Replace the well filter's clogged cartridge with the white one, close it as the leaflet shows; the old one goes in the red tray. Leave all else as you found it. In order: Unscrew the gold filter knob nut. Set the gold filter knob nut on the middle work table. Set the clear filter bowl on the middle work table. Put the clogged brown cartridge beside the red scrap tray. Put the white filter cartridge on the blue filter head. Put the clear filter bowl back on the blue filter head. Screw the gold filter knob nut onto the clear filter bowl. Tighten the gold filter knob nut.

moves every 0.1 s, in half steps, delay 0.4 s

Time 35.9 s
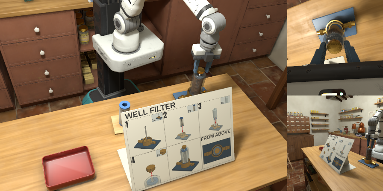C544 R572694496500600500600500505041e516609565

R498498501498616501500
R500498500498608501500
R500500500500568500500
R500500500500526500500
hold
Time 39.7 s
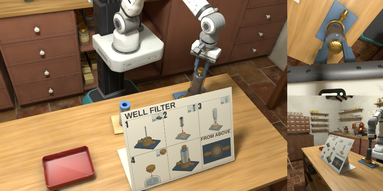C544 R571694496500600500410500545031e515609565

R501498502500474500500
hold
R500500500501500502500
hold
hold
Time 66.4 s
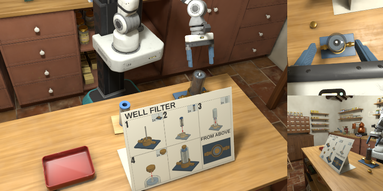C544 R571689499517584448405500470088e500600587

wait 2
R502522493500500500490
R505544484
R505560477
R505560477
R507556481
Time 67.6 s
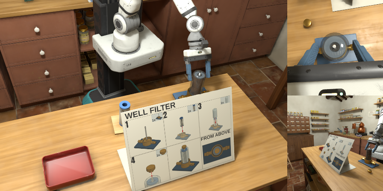C544 R572705494516584448404500470078e508603579

R498500501500500500460
R498500501500500500460
R500500500500500500460
R500500500500500500460
R500500500500500500460
R500498500500500500460
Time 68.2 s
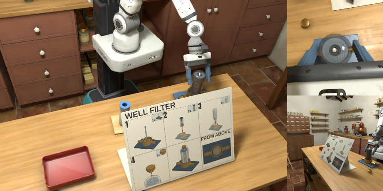C544 R572708493517583447404500470078e510604577

R500498500500500500490
R500498500500500500490
R500500500500500500490
hold
hold
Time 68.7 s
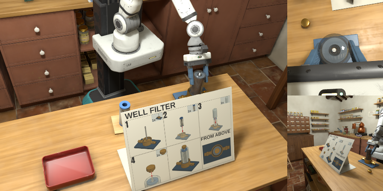C544 R572708493517584448404500470059e510604577

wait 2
R500472500
R500442500
R498410501
R500394500
R500386500
R498390501
R493404498498502501500
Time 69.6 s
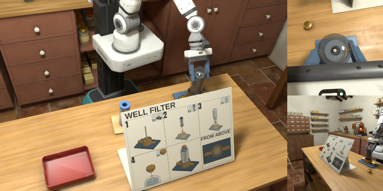C544 R572701493517584448404500470058e508603579

R484424495498504501500
R460458487500510500500
R436488478500514500500
R413510471500520500500
R400520469500524500500
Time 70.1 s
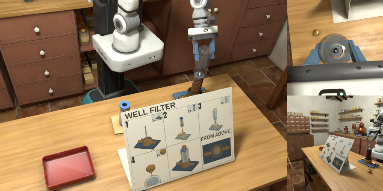C544 R571674493516583447404500471058e500600587

R394528469501524502500
R395534468501524502500
R407552471498522501500
R421572477498518501500
R445590484501512502500
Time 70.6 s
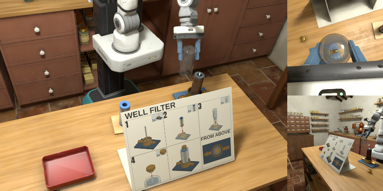C544 R551673486508583446401501486058e494599590

R465602490501508502500
R484610497
R496608501
R501596502
R503578501
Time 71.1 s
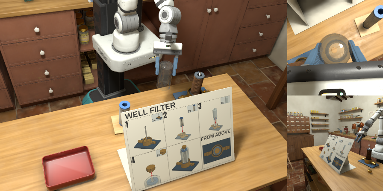C544 R531691480499584445400500502058e494599587

R501554502
R501534502
R501514502499500498500
hold
R498502501
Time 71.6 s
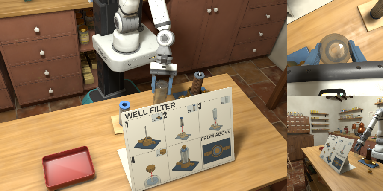C544 R530715479498583445400499503058e500602574

hold
hold
R500502500501500502517
hold
hold
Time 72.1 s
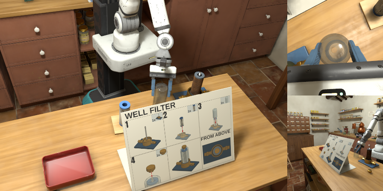C544 R530718480499583445400500503058e502603571

hold
hold
hold
hold
hold
hold
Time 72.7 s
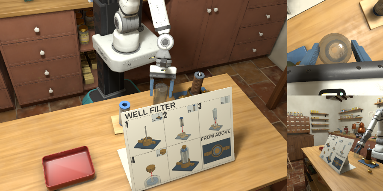C544 R530719480498583445400500503075e502604571

hold
R499498498
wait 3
R499476504500500500513
R499450509
R500422515
R504410518
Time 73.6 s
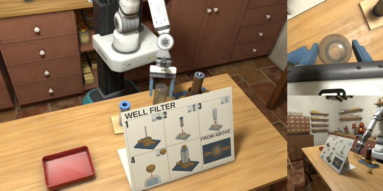C544 R530718479498583445400500503075e502604571

R511404522500498500500
R522408524500494500484
R544424528500490500500
R566444529500486500500
R584470532500480500500
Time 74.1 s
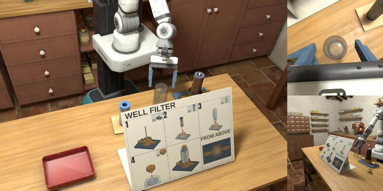C544 R530704482498583445400500503088e497600581

R594490533502476499500
R599506534502476499500
R598514532500478500500
R589518529499480498500
R575518525499482498500
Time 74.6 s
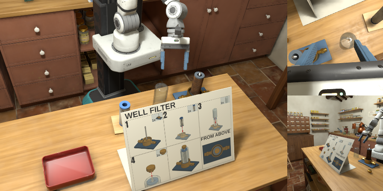C544 R544687490504583445400500492081e493599591

R549522516501488497500
R526528509502492499500
R509520501
hold
R498500501
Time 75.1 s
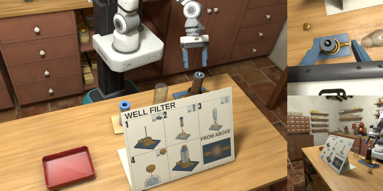C544 R567690498514583446403500474072e499600588

hold
R499504498500500500490
R502522493
R506542486
R507556481
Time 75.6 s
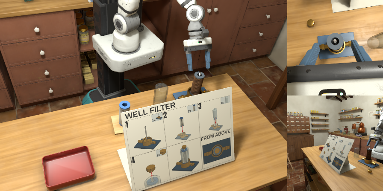C544 R571693499516584448404500471072e502600586

R506562479
R505556482
R506546486
R504526492
hold
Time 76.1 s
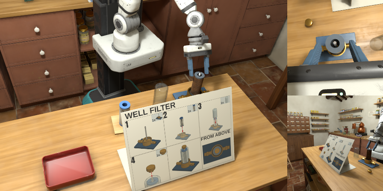C544 R571701496516584448404500471062e506602582

hold
hold
R500500500500500500460
R500500500500500500460
R500498500500500500460
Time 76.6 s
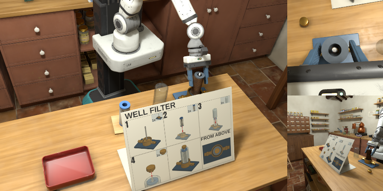C544 R573711493516584448404500471062e511604576

R500498500500500500460
R500500500500500500460
R500500500500500500490
R498500501500500500490
R498500501500500500490
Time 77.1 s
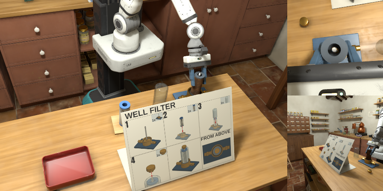C544 R572711493516584447404500471043e511604576

hold
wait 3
R500472500
R499442498
R500410500
R500396500
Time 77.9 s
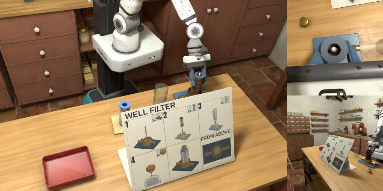C544 R572711493516584447404500471043e511604576

R500388500
R500392500
R497412497500502500500
R489438491
R469470474498506501500
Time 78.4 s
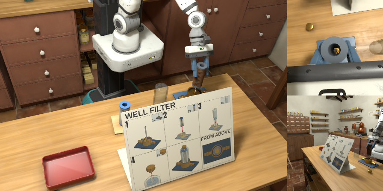C544 R572694493516584448404500471043e505601582

R447494460498512501500
R428508445500516500500
R415512437500518500500
R409512432500518500500
R409512432500518500500
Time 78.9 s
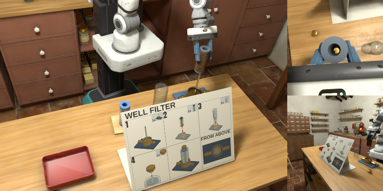C544 R569675491515583447404500472043e499600587

R409512432498518501500
R407512431498518501500
R407512433498518501500
R407512433501518502500
R409512432501520502500
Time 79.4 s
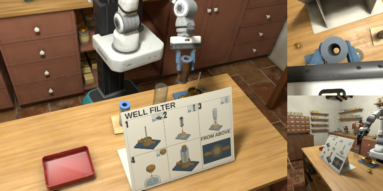C544 R550677476508584446401500485043e498600582

R409514432500520500500
R409514432498518501500
R409512432498518501500
R409512432498518501500
R409512432500518500500
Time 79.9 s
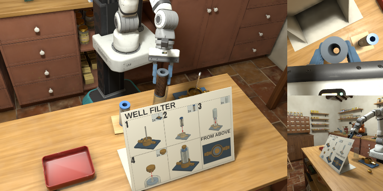C544 R524681457498584445400500503043e496602572

R409512432501518502500
R409512432499520503500
R410512434498520501500
R410512434498518501500
R409512432498518501500
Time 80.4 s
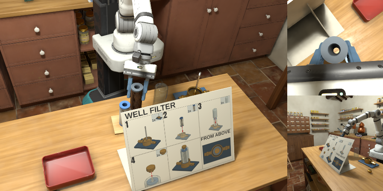C544 R500685439490584446402501520043e493607558

R409512432500518500500
R410512434500518500500
R410512434498518501500
R410518436498518501500
R416528439499516503500
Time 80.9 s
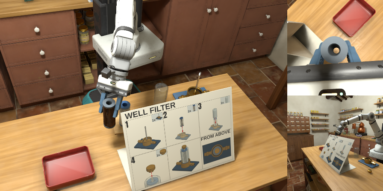C544 R476688421480584449407500536043e487617542

R432550450499514503500
R451566463498510501500
R474566479500506500500
R489554491
R497530499
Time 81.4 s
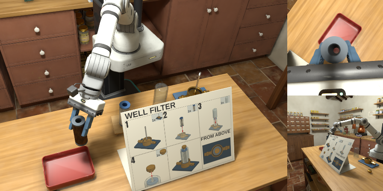C544 R453693404473584453414500550043e479633524

hold
R501498502
hold
hold
hold
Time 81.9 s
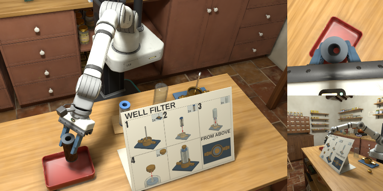C544 R446707398470584454416500555043e476644517

R500520500
R500540500
R500552500
R501546502
R501536502
